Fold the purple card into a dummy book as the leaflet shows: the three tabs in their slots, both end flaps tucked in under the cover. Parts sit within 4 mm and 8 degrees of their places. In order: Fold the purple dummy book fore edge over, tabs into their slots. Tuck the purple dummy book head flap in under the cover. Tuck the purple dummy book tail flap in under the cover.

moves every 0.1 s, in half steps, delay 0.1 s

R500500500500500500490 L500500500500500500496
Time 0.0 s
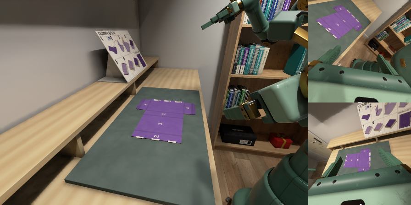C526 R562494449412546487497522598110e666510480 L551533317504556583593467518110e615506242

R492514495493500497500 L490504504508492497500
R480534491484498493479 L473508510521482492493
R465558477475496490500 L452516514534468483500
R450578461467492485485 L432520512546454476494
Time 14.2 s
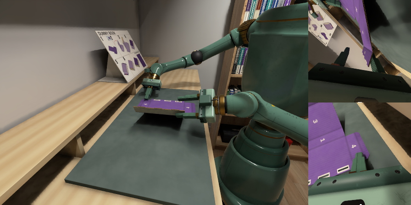C526 R487589444469560427408500539000e572543506 L522564374409521536479553418060e635571326

L509456549476480548507
L511458555476484548500
L508470547479488539500
Le515506566
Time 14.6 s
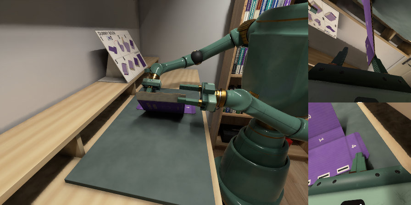C526 R487589444469560427408500539000e572543506 L524553384403490520478528407068e643581352

L500500507499498506500e509502537
Le504500526
L498500504498500501500e505500523
L503490524488500515500e504498528
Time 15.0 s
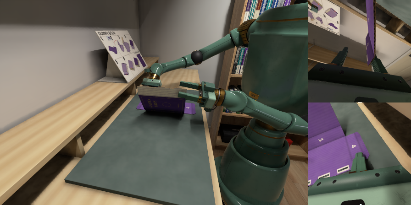C526 R487589444469560427408500539000e572543506 L524552387403482518478522405068e646581362

L510478553476498534500
L512478561475496539500
L511482552478498533500
L505490530486500518500
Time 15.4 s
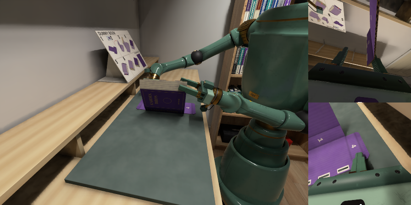C526 R487589444469560427408500539000e572543506 L526548396408466520477505403068e646581369

L501498509495500508500
hold
L498500501
L498500501499500498481
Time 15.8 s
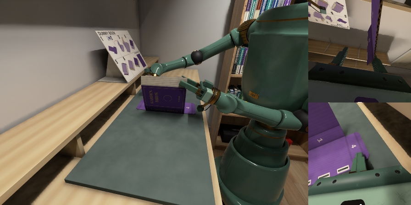C526 R487589444469560427408500539000e572543506 L528547399411459521478496403068e646581370

L500500493496500500500
L501498483489498502463
L500496477487498501500
L500496474488498503487
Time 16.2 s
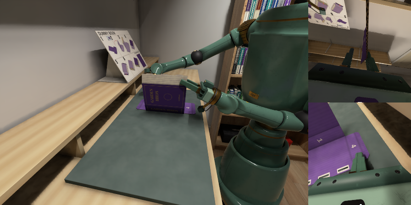C526 R487589444469560427408500539000e572543506 L528546398412459523479492403024e646581367

L498496475
L495498477497500499489
L496498486
hold
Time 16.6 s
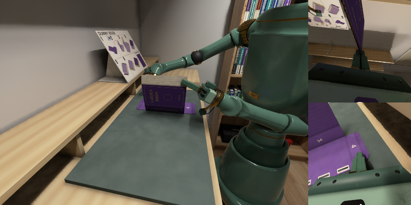C526 R487589444469560427408500539000e572543506 L527546392412460524480486403002e645581361

L503496512490500504500
L506494532480500506500
L510492553465500508500
L511492571451500509500
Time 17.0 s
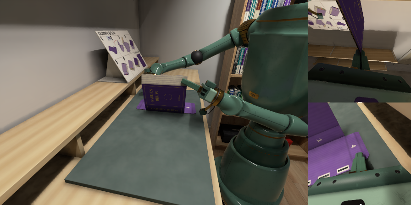C526 R487589444469560427408500539000e572543506 L528545396413461528481475405002e644581360

L514498579445502511500
L514508579445502511500
L513516577445502511500
L512522575445502511500
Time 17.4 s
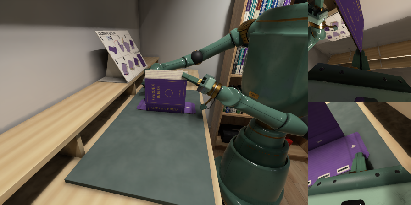C526 R487589444469560427408500539000e572543506 L531544411415467541484442420002e641581358

L508524559445502511500
L506522539445502511500
L503520524445502511500
L500518514445502511500
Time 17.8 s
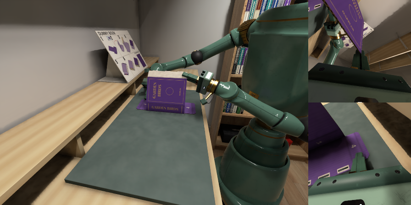C526 R487589444468560427408500539000e572543506 L534548424417479552491413451002e635579352

L498516508445504511500
L498516504445504511500
L498518504445502511500
L498518504444502509500
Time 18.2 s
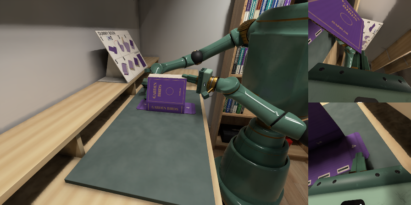C526 R487589444468560427408500539000e572543506 L535552427418496557499400491002e622572339

L497516502444502509500
L497516502447502510500
L498522508447502510500
L501528516444502509500
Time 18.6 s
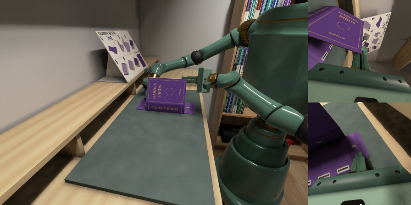C526 R487589444468560427408500539000e572543506 L535556428418514555508407537002e608561333

L502536525444502509500
L503544531444502509500
L503548531444500509500
L503550527446500508500
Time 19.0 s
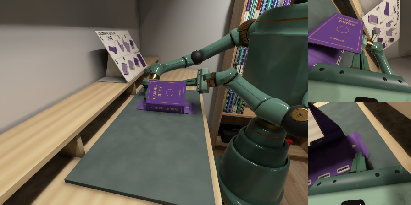C526 R487589444468560427408500539000e572543506 L536563433416527547515428568002e602559338

L501554521446500508500
L501554516446502508500
L500552512446500508500
L501550509447500510500
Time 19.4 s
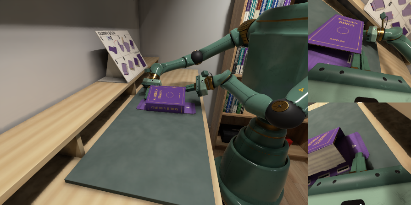C526 R487589444468560427408500539000e572543506 L537574438413537533519464591002e598559348

L499540503455500507500
L497528499467500504500
L497516499480500503500
hold
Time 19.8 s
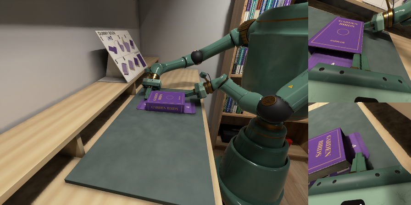C526 R487589444469560427408500539000e572543506 L537584438410540519520499598002e597559356

L498502501
hold
hold
L499504498
L498508497
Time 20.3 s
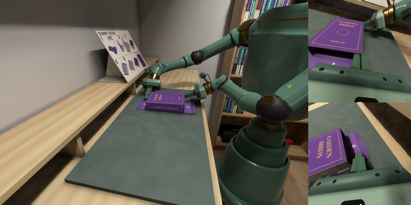C526 R487589444469560427408500539000e572543506 L537584439410540518520501598002e597559357

L498510497
L499510498
L499508498
L498504497
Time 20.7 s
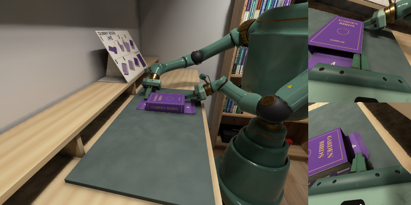C526 R487589444469560427408500539000e572543506 L537585438410540519520500598002e598559356

L497502495
L496500493
L497500492
L496502493
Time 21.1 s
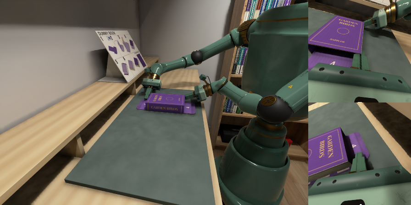C526 R487589444468560427408500539000e572543506 L537586437410540519521500598002e598559355

L497504499
L499504503
L498504504
hold
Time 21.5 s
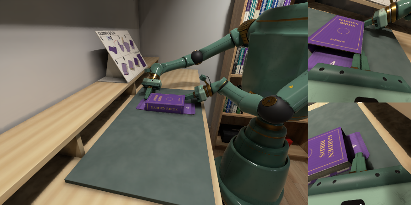C526 R487589444469560427408500539000e572543506 L537586437410540519521500598002e598559355

L498502501
hold
hold
R502502499
R500486500 L497498499501500497500
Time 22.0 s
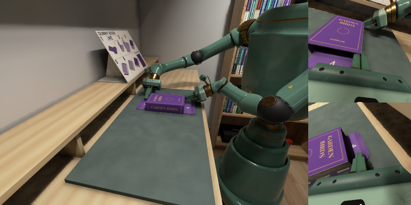C526 R487589444469561427408500539000e572543506 L537586437410540519521500598002e598559355

R499480506503504498500 L500498496501506497500
R500486514506510499500 L505498492499514498500
R505494523506518499500 L507498489500524500500
R508496535508526497500 L505498482502534499500
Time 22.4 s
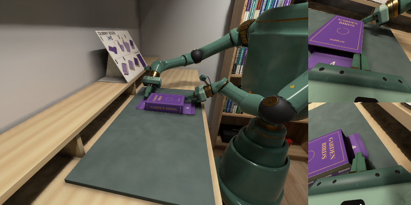C526 R487586446466563431410500544000e572541509 L537586436412540525528501596002e597558352

R508494540508528495500 L505500478500538500500
R509494541508530495500e520494539 L505500478500538500500
R512496542508530495500 L501498478500538500500
R513496544507530493500 L501498478499538498500
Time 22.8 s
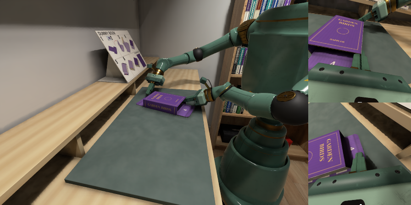C526 R489586455454569444423499563000e577540519 L538586432422540548553500585002e593548337

R515498543506528491500 L498500478499538498500
R516498544505528492500 L495500477500538500500
R519498545506530494500 L492500479502538499500
R523500547506530494500 L492500479500538500500
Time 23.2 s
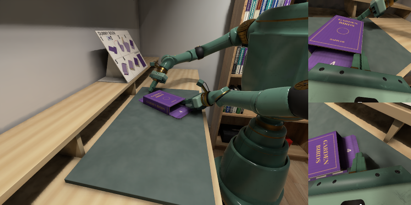C526 R493585465447574458438500579000e581538527 L537586427439540568575501566002e591537326

R520500539503526493500 L493504481499532498500
R515500528501518494500 L494506487496522498500
R511500517501510497500 L496506493496512498500
hold
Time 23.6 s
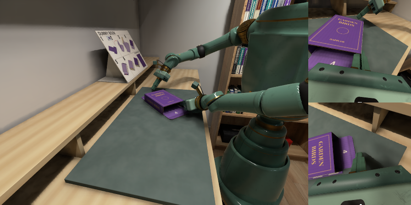C526 R497585472443576469453500588000e585536532 L535586423454541579587501549002e591532322

L502504499498502497500
hold
L503502501
R500500500
R496514493500498500500
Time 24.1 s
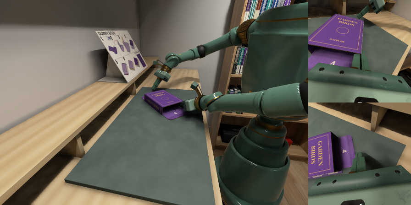C526 R497585473443576470453500588000e586536532 L535587423455541579587501549002e591532322

R492530486502496499500
R493530488502496499500
R499520491
R506510491
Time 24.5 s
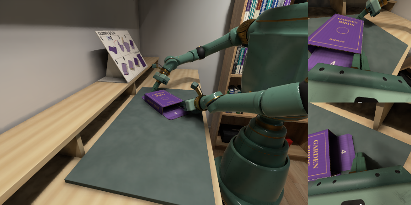C526 R495590471444577469451500587000e584538529 L535587423455541579587501549002e591532322

R508506490
R508502490
R506498491
R505494492
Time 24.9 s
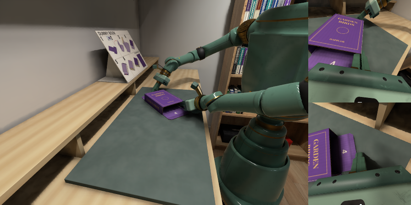C526 R496590470444577470452499588000e584539529 L535587423455541579587501549002e591532322

R505488492
R505484490
R507486489
R509490485
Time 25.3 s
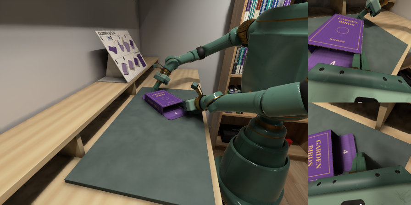C526 R496588469444577470452499588000e584538529 L535587423455542579587501549002e591532322

R512494481
R511498479
R511504479
R509506485
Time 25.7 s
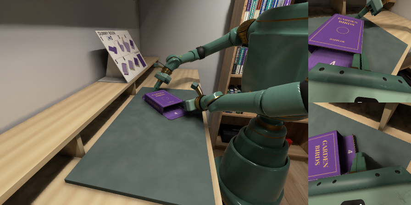C526 R498587466444577469451499587000e584538529 L535587423455542579587501549002e591532322

R509508487
R502498496
R497486507
R492482517
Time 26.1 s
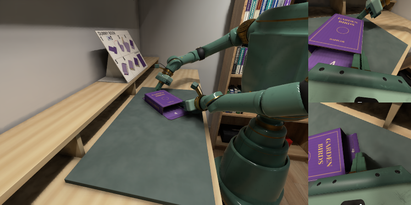C526 R499588463444577469451500587000e584539528 L535587423455542579587501549002e591532322

R488488522
R488502519
R492516514
R499524506
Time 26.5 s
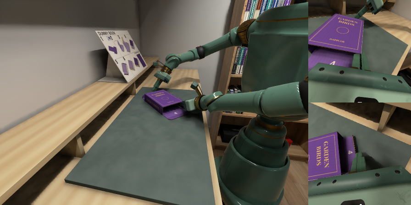C526 R497586467444577469451500587000e584538529 L535587423455542579587501549002e591532322

R502526496
R506518491
R508508490
R509506487
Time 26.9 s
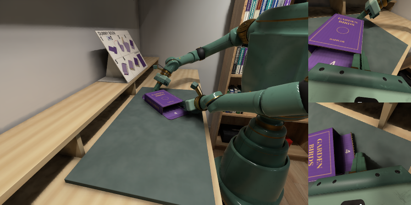C526 R497590467444577469451500587000e584540528 L535587423455542579587501549002e590532322

R509506487
R507498489
R506488491
R507476489493500497500
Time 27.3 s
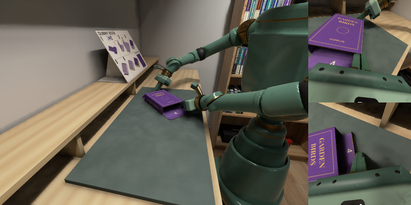C526 R498590466444577469452499588000e584540528 L535587423455542579587501549002e591532322

R508472486490498495500
R510474482486498492500
R512480478485500491500
R505494492484500489500
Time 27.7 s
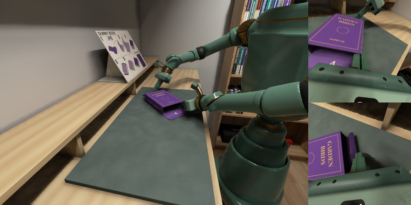C526 R499584464447576464452508587000e584538529 L535587423455542579587501549002e591532322

R493508511482498490500
R489520521487498494500
R488522519493500497500
R495520508
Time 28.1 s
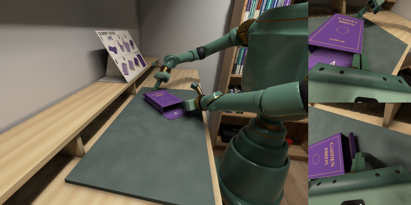C526 R498586465451575456452519586000e585539530 L535587423456542579587501549002e590532322

R501516502501500502500
R502508499
hold
hold
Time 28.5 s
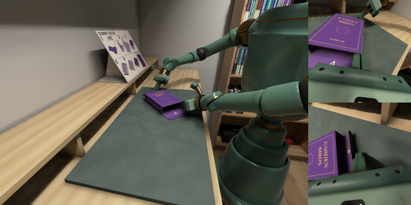C526 R498590466451575455452519585000e585540529 L535587423456542579587501549002e590532322

R507498500496500498500
R511496498490502495500
R508490495484502489500
R508484490481500488500
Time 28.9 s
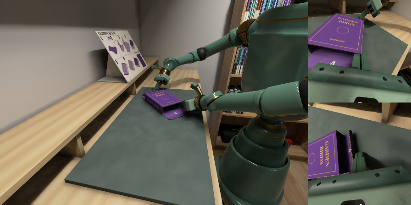C526 R499590466452574453453523585000e586541530 L535587423456542579587501549002e590532322

R509482487486498492500
R512486485
R509496485501500502500
R508508486507500503500
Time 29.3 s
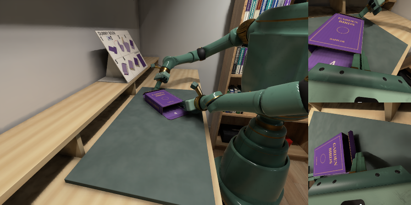C526 R500586464457572446454534582000e586540530 L535587423456542579587501548002e590532322

R507514489513500506500
R505514492519498512500
R504508495525498513500
R504504495527500514500
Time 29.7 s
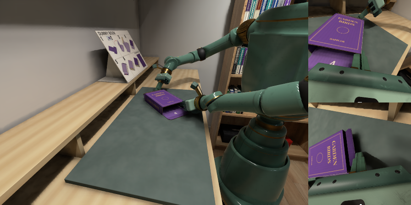C526 R501588463451575454452521585000e585540529 L535587423456542579587501548002e590532322

R505502492525500513500
R507500489521498511500
R509498487514498508500
R507498489
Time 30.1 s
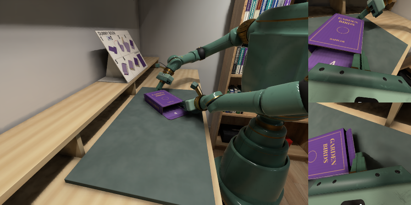C526 R501587462444576467452502587000e584539529 L535587423456542579587501548002e590531322

R505494490503500501500
R505486492
R505482492
R506486491
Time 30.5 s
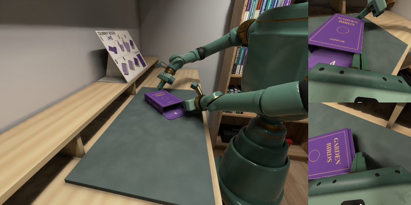C526 R502585460444577469452500588000e584539528 L535587423456542579587501549002e590532322

R507492489
R508496486
R508498486
R509498487
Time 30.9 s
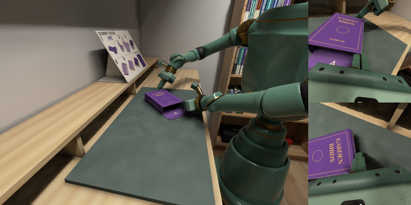C526 R503583459443577470452499588000e583539528 L535587423456541580587501548002e591532322

R504498495
R498494504
R493476511
R492458514
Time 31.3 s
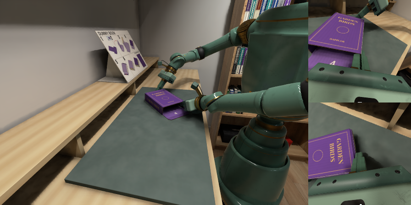C526 R503583459444577469452500588000e583539528 L535587423456541580587501548002e591532322

R496470512
R498490504
hold
hold
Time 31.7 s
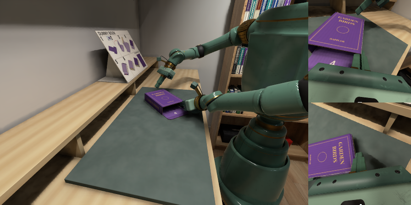C526 R502577461444577469452500587000e583536530 L535587423456542579588501548002e590531322

hold
hold
R500514500
R497528499
R500526493
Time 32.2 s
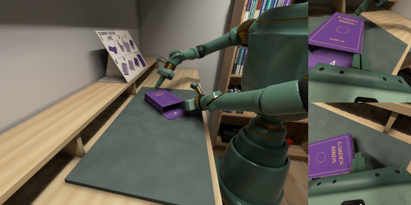C526 R502580461444577469452500587000e583536529 L535587423456542579588501548002e590531322

R507518489
R509510487
R509502487
R509500487
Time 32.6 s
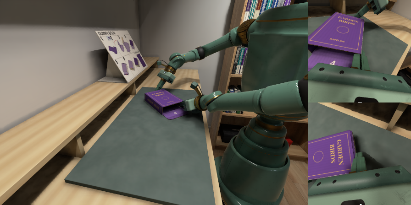C526 R502583459443577469452500588000e583539528 L535587423456542579588501548002e590531322

R511500484
R509500485
R509502487
hold
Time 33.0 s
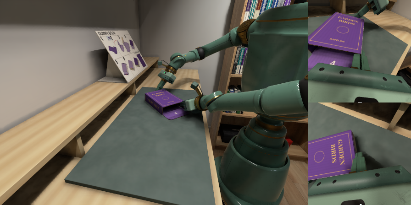C526 R503583458443576470452499588000e583539527 L535587423456542579587501548002e590531322

hold
hold
R509500487
R509500485
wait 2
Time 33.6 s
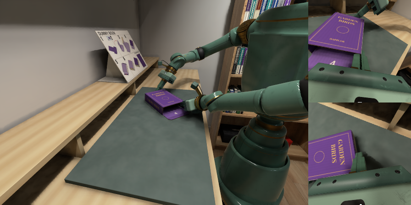C526 R503583457443576470453499588000e583539527 L535587423456542579587501549002e590531322

R503500498
R500500504
R496496509e498488508
R494490513
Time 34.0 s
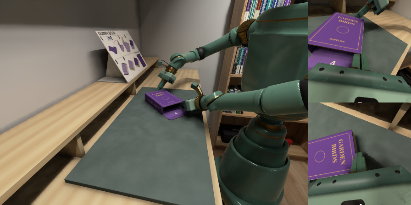C526 R503583457443577469452499588000e583539527 L535587423456543579587501548002e590531322

R492476514
R493466511
R495474508
R499492503
